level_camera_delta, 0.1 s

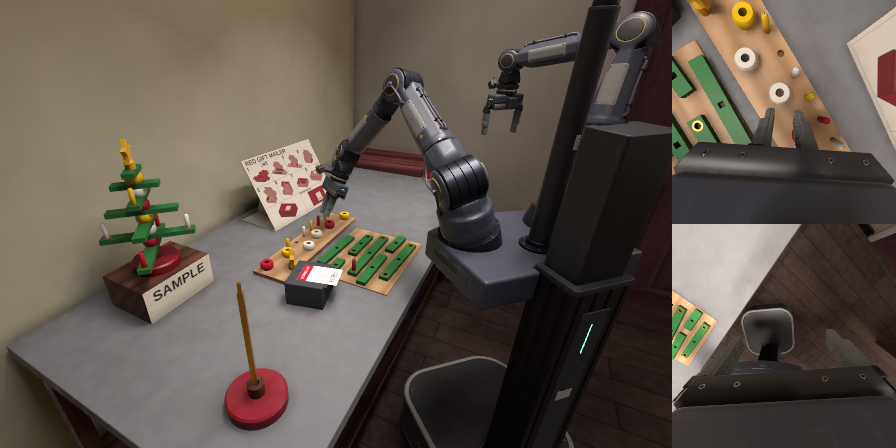R 572 280 1267, 0 100 0, 96 0 28, 110. L -45 550 1184, -38 91 -19, -43 1 90, 25. Base. Camera 656, -1 45 89, 100 1 0

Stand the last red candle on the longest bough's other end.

R500500500 L480501547501515501500 B500500500
